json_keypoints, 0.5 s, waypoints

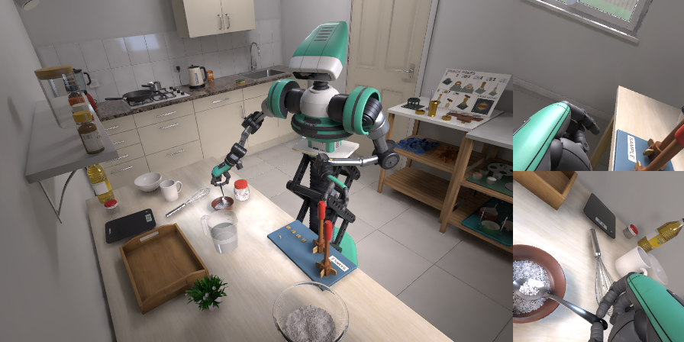R 401 -352 73, -3 -15 -99, 84 -53 6, 1, tips 18 34 106, 19 56 108, 7 44 67, -10 41 60, -21 40 54. L 296 239 141, 79 22 -57, 27 -96 -1, 38, tips 15 -10 124, 15 -83 125, 6 -43 74, -10 -40 66, -21 -39 60. Base. Camera 1156 683 855, -61 -62 -49, -67 73 -8
{"right": {"points": [404.6, -333.5, 191.2, 392.6, -346.4, 72.1, 410.1, -357.5, 73.3], "thumb": [17.9, 34.4, 106.2], "index": [18.5, 56.4, 108.0], "middle": [6.7, 43.9, 67.1], "ring": [-9.7, 41.3, 59.5], "little": [-21.5, 40.0, 54.3]}, "left": {"points": [201.0, 212.8, 209.6, 303.5, 211.5, 140.8, 288.1, 267.4, 141.2], "thumb": [14.9, -10.4, 124.1], "index": [15.1, -83.4, 125.2], "middle": [6.2, -43.2, 73.8], "ring": [-9.7, -40.3, 66.1], "little": [-21.5, -39.0, 59.7]}, "base": [0.0, 0.0, 0.000]}

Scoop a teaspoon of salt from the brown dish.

{"right": {"points": [413.3, -326.5, 168.6, 404.0, -339.1, 49.2, 421.1, -349.8, 50.7], "thumb": [18.7, 38.7, 103.9], "index": [19.3, 52.5, 105.7], "middle": [6.6, 44.2, 67.7], "ring": [-9.7, 41.3, 59.2], "little": [-21.2, 40.0, 54.3]}, "left": {"points": [201.2, 213.0, 209.5, 303.6, 211.8, 140.8, 288.3, 267.4, 141.1], "thumb": [14.8, -10.3, 124.1], "index": [14.9, -83.3, 125.2], "middle": [6.3, -43.1, 73.7], "ring": [-9.8, -40.4, 65.9], "little": [-21.2, -39.1, 59.2]}, "base": [0.0, 0.2, 0.000]}
